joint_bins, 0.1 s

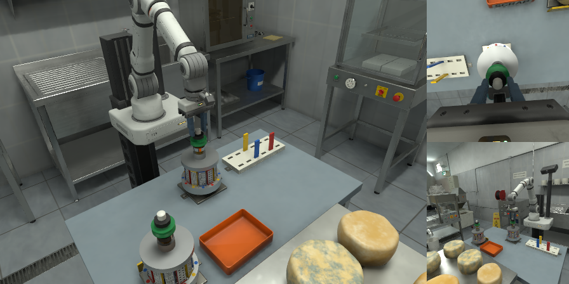R joints 7 18 103 0 60 -5, 550 -63 259, -1 0 -100, -4 -100 0, 38. Torso joints 540. Base. Camera 1273 -574 777, -66 52 -54, 64 77 -4

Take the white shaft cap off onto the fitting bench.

128 127 129 128 127 128 1 128 128 128 128
